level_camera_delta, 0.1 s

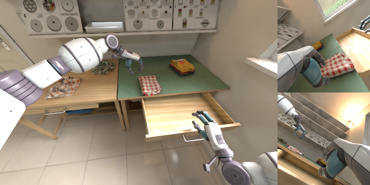R 339 508 272, -14 47 87, -6 -88 47, 36, tips 21 30 153, 30 86 155, 6 86 154. L -22 387 605, 14 99 5, -94 15 -31, 42, tips 21 -27 153, 30 -89 155, 6 -90 155. Base. Head -9 46. Camera 1323, 0 72 70, 100 0 0

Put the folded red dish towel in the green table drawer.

R494495526t500500500i500500500m500500500 L500500501500500500501t500500500i500500500m500500500 B500500500 E499500
